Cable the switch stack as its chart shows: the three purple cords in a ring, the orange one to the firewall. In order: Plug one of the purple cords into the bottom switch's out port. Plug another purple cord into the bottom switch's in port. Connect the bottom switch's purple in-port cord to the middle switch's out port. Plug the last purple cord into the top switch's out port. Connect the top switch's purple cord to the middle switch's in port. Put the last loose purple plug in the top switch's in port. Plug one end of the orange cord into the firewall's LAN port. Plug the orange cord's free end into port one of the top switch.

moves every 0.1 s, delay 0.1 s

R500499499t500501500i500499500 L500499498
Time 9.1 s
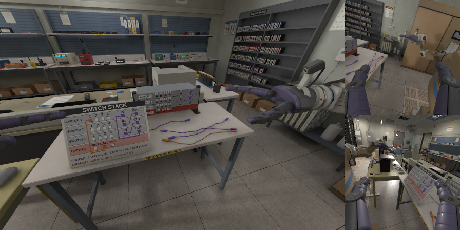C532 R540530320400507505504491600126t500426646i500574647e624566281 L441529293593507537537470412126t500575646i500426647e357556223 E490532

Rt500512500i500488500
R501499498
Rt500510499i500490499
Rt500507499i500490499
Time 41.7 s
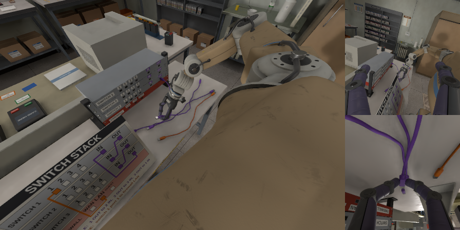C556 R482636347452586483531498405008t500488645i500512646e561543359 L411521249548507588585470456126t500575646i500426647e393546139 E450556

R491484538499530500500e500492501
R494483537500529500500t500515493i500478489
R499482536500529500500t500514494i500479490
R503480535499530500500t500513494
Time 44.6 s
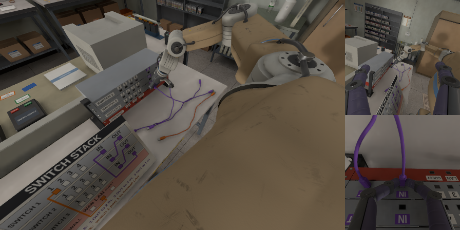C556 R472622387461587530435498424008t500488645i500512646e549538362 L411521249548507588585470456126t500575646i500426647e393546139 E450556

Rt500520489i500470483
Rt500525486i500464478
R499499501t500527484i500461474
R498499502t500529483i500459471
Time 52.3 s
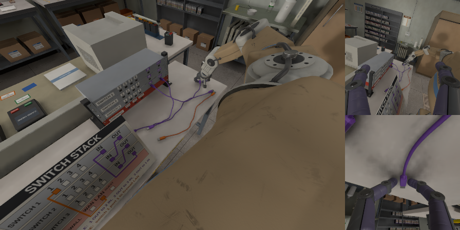C556 R549648427502586550400500505018t500482646i500517646e566547357 L411521249548507588585470456126t500575646i500426647e393546139 E450556

Rt500505500i500496500
Rt500505500i500496500
Rt500501500i500499500
Rt500512494i500483492
Rt500524487i500467481
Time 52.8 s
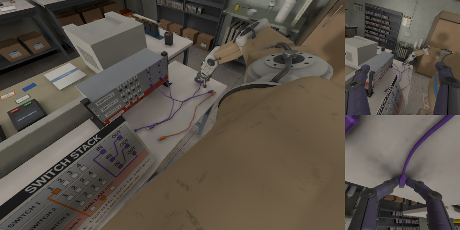C556 R549648427503586550400500505011t500485647i500513647e566547357 L411521249548507588585470456126t500575646i500426647e393546139 E450556

Rt500531481i500458470
Ri500459471
hold
hold
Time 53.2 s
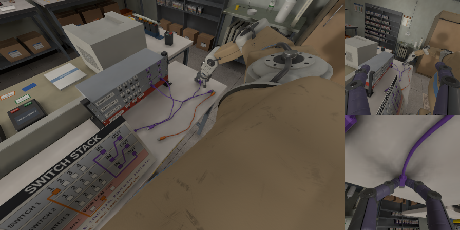C556 R549648427502586550400500505007t500488645i500511645e565547357 L411521249548507588585470456126t500575646i500426647e393546139 E450556

R499495499
R498491498500499500500
R495484495500496500500t500527485i500461474
R490478491500493500500t500521489i500468481
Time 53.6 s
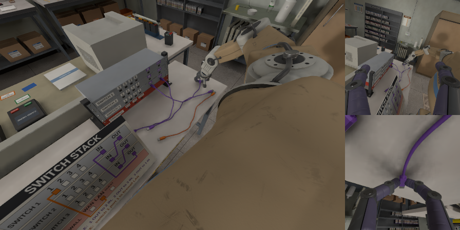C556 R548647426502587550400500504007t500488645i500511645e566546356 L411521249548507588585470456126t500575646i500426647e393546139 E450556

R480473485500489501500t500516493i500476488
R471471480500485501500t500515494i500478489
R464471476500482501500t500518492i500473486
R459472473500480501500t500522489i500469482
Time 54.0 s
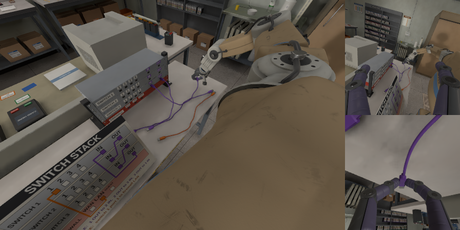C556 R540636421493586550401499488008t500487645i500511646e574540354 L411521249548507588585470456126t500575646i500426647e393546139 E450556

R456472472500479501500t500525486i500466478
R456472472500479501500t500527484i500462475
R456473472500479502500t500530482i500459471
R456472472499479502500t500529482
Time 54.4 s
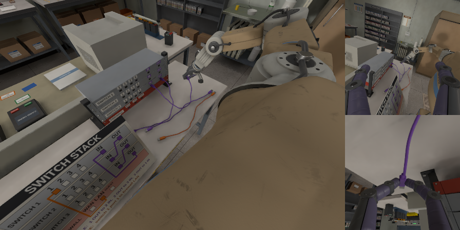C556 R521625409478586546409498459007t500488645i500511646e579538352 L411521249548507588585470456126t500575646i500426647e393546139 E450556

R458474474499479501500
R459476477499480501500
R464481485499484501500t500527485i500461474e482493510
R468486493499487501500t500521489i500468481e480493511
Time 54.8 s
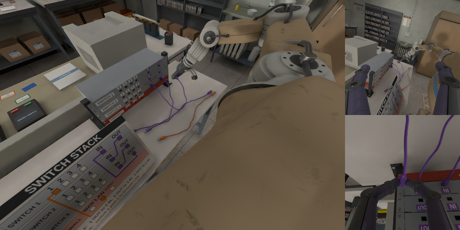C556 R501614398463586536426496433007t500488645i500512646e576536353 L411521249548507588585470456126t500575646i500426647e393546139 E450556

R475491500500490501500t500515493i500476488e481496508
R483496505500493501500t500513494i500480490e484498507
R490498506
R495499504500498500500
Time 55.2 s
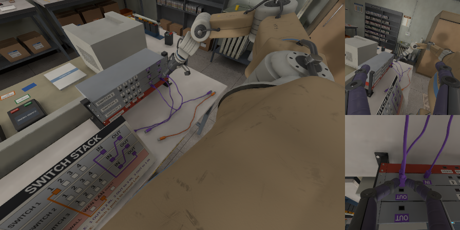C556 R490610398457586529438495422008t500488645i500512646e569534357 L411521249548507588585470456126t500575646i500426647e393546139 E450556

R498499502
hold
hold
hold
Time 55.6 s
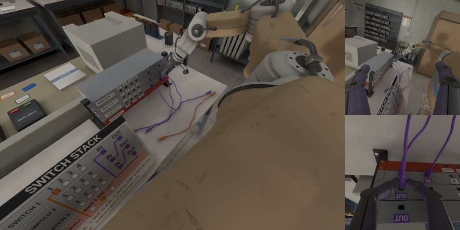C556 R488611399457586528439495421008t500488645i500512646e567534358 L411521249548507588585470456126t500575646i500426647e393546139 E450556

R500498499
R499499500501500499500
R498499501501500497500
R497499502501501496500
R496499502501501497500
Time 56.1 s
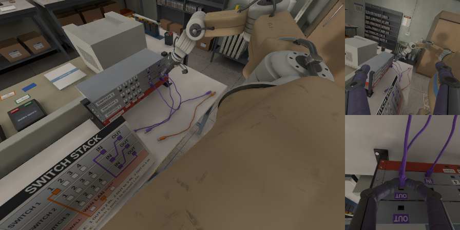C556 R488611400459587529439498421008t500488645i500512646e565533358 L411521249548507588585470456126t500575646i500426647e393546139 E450556

R496499502501500498500
R496499502
R496498503
R497498502
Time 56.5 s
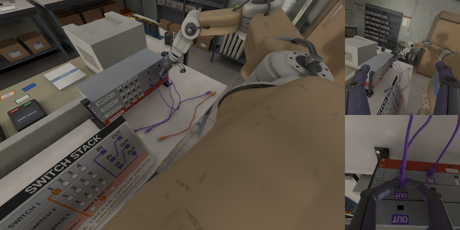C556 R486611401461587530439500421008t500488645i500512646e561533359 L411521249548507588585470456126t500575646i500426647e393546139 E450556

R498498501
hold
Rt500515493i500477488
Rt500518491i500473485
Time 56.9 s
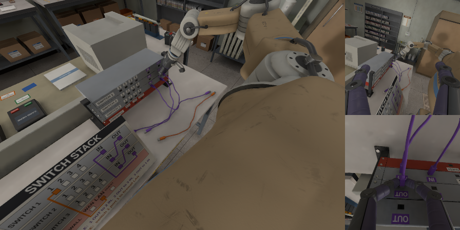C556 R485611402461587530439500421008t500488645i500512646e560533360 L411521249548507588585470456126t500575646i500426647e393546139 E450556

Rt500521489i500469481
Rt500526486i500463476
R499499500t500528483i500460472
R498499501t500529482i500459470
R496499503
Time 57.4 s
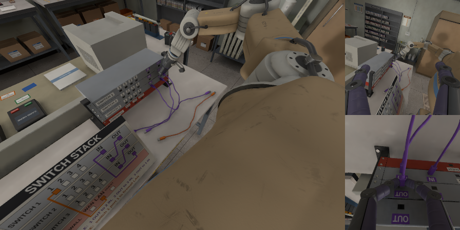C556 R485611402461587530439500421007t500488645i500511645e559533360 L411521249548507588585470456126t500575646i500426647e393546139 E450556

R494499504t500529483
R494499504
R493498505
R493499505
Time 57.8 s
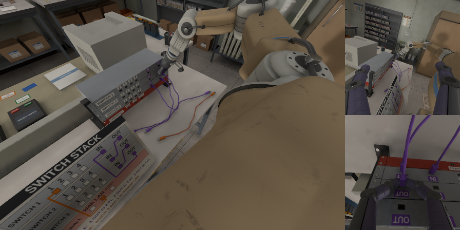C556 R483611403462588530439500421006t500488645i500511645e557533361 L411521249548507588585470456126t500575646i500426647e393546139 E450556

R494499504
R495498503
hold
hold
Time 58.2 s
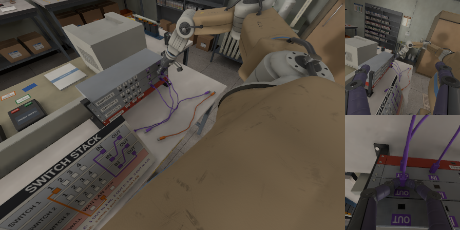C556 R482611404462588529439500421006t500489645i500512645e555533361 L411521249548507588585470456126t500575646i500426647e393546140 E450556

R497498502
R499498500
R501498499
R502498497
hold
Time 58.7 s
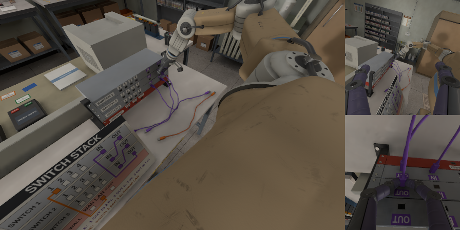C556 R483611404462587530439500421006t500488645i500511645e557533361 L411521249548507588585470456126t500575646i500426647e393546139 E450556

Rt500526485i500461473
Rt500521490i500468481
Rt500515493i500476487
Rt500511496i500482492
R501498499t500504499i500494498
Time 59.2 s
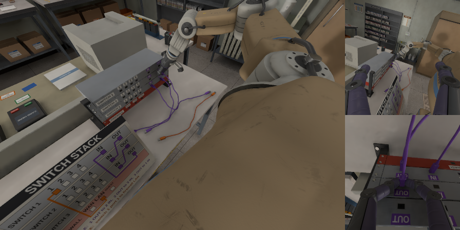C556 R483611403461587530439500421008t500487646i500512646e558533360 L411521249548507588585470456126t500575646i500426647e394546138 E450556

Rt500500499i500501500
Rt500498499i500503500
R500499500t500496499i500504499
Rt500492500i500508500
R501497498
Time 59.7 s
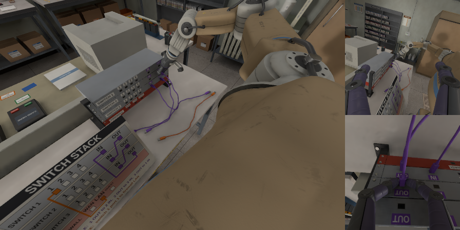C556 R483611403461587530439500421015t500484645i500515646e558533360 L411521249548507588585470456126t500575646i500426647e393546139 E450556

R503494497
R504490497500501500500
R507485497500503500500
R511481497500505500500t500500501
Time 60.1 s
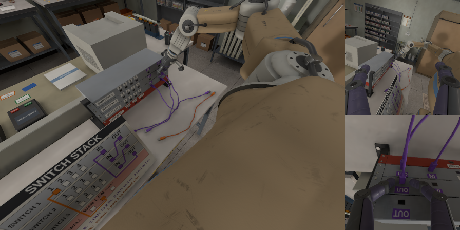C556 R484609403462587530438500422027t500478645i500521646e559532360 L411521249548507588585470456126t500575646i500426647e393546139 E450556

R517481500500510500500
R523487503500516500500
R530496506500522500500
R536504507500527500500
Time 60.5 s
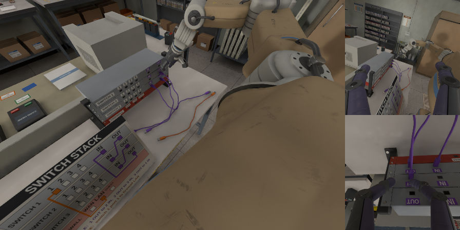C556 R493602404468587537424500435027t500478646i500522646e564531358 L411521249548507588585470456126t500575646i500426647e393546139 E450556

R538510504500529500500
R538514501500529500500
R538516499500529499500
R538517497501529499500e497501501
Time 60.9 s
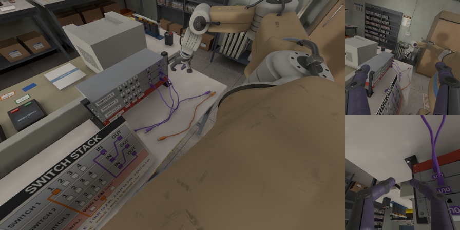C556 R509608406486587547404499472027t500478646i500522646e568533357 L411521249548507588585470456126t500575646i500426647e393546139 E450556

R537517496501530500500
R537517495500530500500
R538520493500530500500
R536520492500529500500
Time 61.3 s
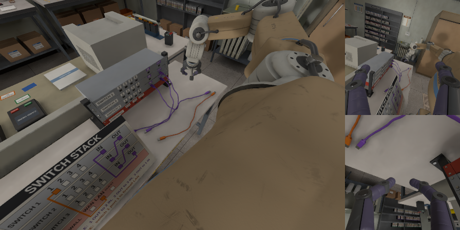C556 R526616404508587549401500517027t500478646i500522646e568534357 L411521249548507588585470456126t500575646i500426647e393546139 E450556

R535520491500529499500
R535521490500530499500
R534522491500530500500
R533522492500528500500
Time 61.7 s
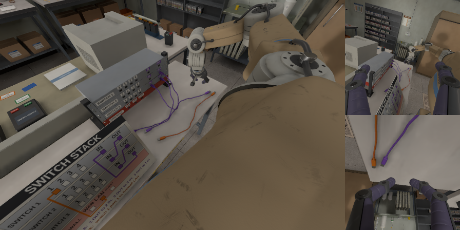C556 R542626400529587541418500557027t500478646i500522646e565537358 L411521249548507588585470456126t500575646i500426647e393546139 E450556

R527521494500525500500
R520519496500520500500
R512515498500514500500
R506510500501508500500
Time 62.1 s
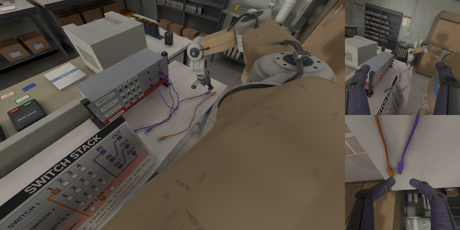C556 R553635398541587529442500582027t500478646i500522646e561541359 L411521249548507588585470456126t500575646i500426647e393546139 E450556

R503504500e492500502
Re497497501
hold
hold
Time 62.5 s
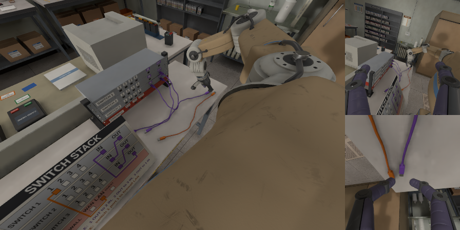C556 R554637398542587527446499584027t500478646i500522646e559542359 L411521249548507588585470456126t500575646i500426647e393546139 E450556

R501503499499501500500
R503508500
R505513501500501500500
R505517502500502500500
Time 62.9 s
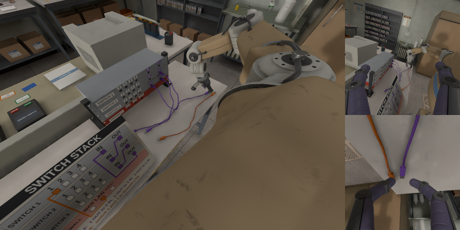C556 R555640399542587526447500585027t500478646i500522646e558543360 L411521249548507588585470456126t500575646i500426647e393546139 E450556

R504516502
R504513501
R503509500
R502505499
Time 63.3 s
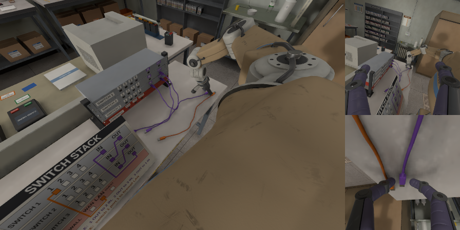C556 R556648400543587525448501586027t500478646i500522646e555547359 L411521249548507588585470456126t500575646i500426647e393546139 E450556

hold
R500501499
Rt500499500i500500501
hold
Rt500505500i500496501
Rt500505500i500496500
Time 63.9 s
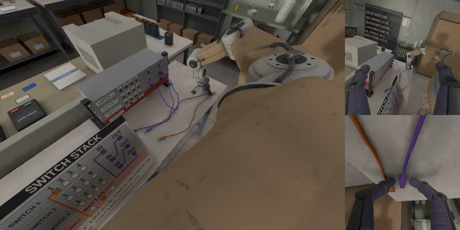C556 R557648400543586525448501586027t500478646i500521646e555548360 L411521249548507588585470456126t500575646i500426647e393546139 E450556

Rt500505500i500495500
Rt500505500i500495500
Rt500505500i500495500
Rt500505500i500495500
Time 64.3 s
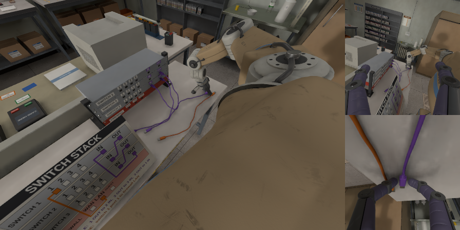C556 R557648400543587525448501586019t500483646i500518647e555548360 L411521249548507588585470456126t500575646i500426647e393546139 E450556

Rt500506500i500495500
Rt500506500i500495500
Rt500507499i500495500
Rt500507497i500492497
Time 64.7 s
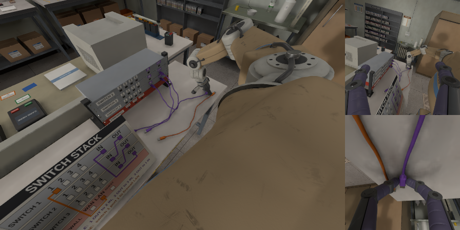C556 R557648400544586525448501586011t500486647i500514647e555548360 L411521249548507588585470456126t500575646i500426647e393546139 E450556

Rt500519490i500474486
Rt500529483i500461474
Rt500531480i500457469
hold
